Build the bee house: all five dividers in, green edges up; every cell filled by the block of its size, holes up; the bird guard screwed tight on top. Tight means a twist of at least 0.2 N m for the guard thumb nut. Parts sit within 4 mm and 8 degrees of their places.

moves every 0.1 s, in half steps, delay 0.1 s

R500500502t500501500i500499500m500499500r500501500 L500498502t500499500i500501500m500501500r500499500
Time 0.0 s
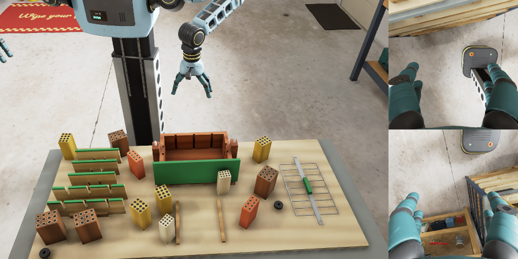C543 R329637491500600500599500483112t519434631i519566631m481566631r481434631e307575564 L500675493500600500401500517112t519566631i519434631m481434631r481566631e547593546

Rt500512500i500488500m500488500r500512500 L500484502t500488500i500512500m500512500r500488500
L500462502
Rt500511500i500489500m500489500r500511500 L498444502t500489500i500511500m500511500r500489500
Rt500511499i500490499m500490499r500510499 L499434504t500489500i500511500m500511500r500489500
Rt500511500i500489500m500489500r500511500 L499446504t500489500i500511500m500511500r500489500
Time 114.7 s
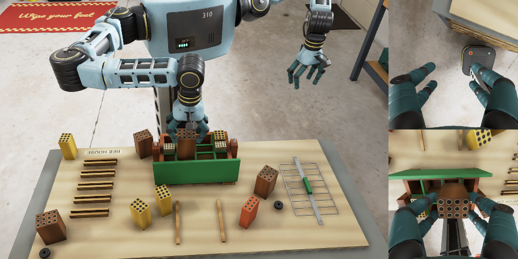C543 R496660416494600507400494496049t519467631i519533631m481533631r481467631e424610425 L601663490500600500406500465059t519538631i519462631m481462631r481538631e611588563

R500524500t500504499i500493499m500493499r500507499
R498524500m500494499r500506499
R498518502
R498514502m500493499r500507499
R500508500498500498500t500505500i500491499m500492499r500508499
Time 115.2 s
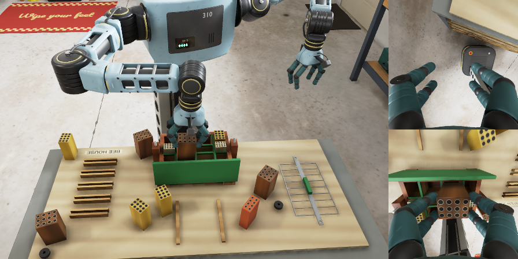C543 R496664416493600507400493495050t519467631i519533631m481533631r481467631e424612425 L601663490500600500406500465059t519538631i519462631m481462631r481538631e611588563

R502504500495500497500m500491499r500509499
R498504502493500495500
R493508506492500491500m500492499
R489514508492500491500t500505499i500492499r500508499
R490522510492500491500i500493499m500493499r500507499
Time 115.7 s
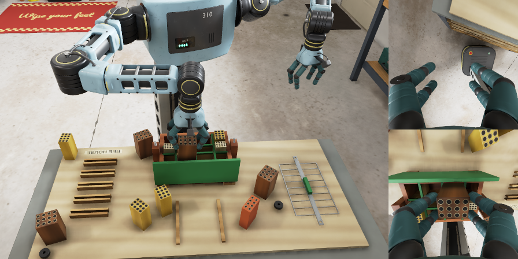C543 R496666416495600504400496495050t519467631i519533631m481533631r481467631e423613425 L601663490500600500406500465059t519538631i519462631m481462631r481538631e611588563

R491542508t500504499m500494499
R495560505r500506499
R496570503r500507499
R498564502t500505500i500492499m500492499r500508499
R498548502i500491499m500491499r500509499
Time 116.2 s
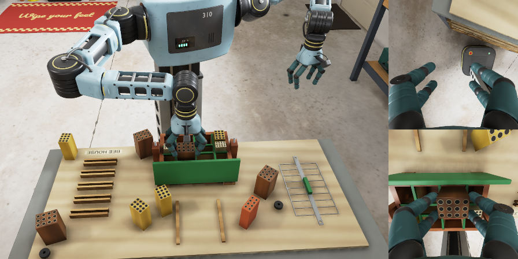C543 R495676417499600500400499495050t519467631i519533631m481533631r481467631e420617427 L601663490500600500406500465059t519538631i519462631m481462631r481538631e611588563

R498532502
Rt500506499m500492499
Rt500505499i500492499m500493499r500508499
R498500502i500493499r500507499
Rt500504499m500494499
